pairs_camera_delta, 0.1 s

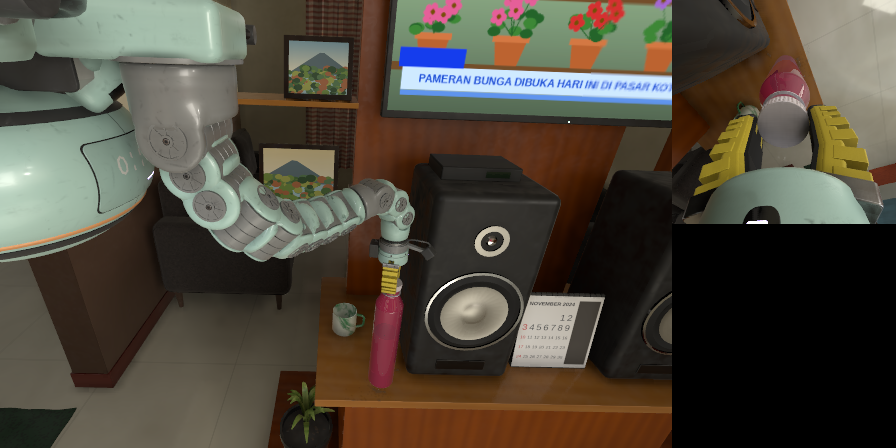R 137 143 880, 0 90 43, -27 42 -87, 44. Camera 844, 4 -90 -43

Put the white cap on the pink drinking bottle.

position x=-1 y=+2 z=+1 rotation rx=-1.0 ry=+1.4 rz=-3.0 grip=-9
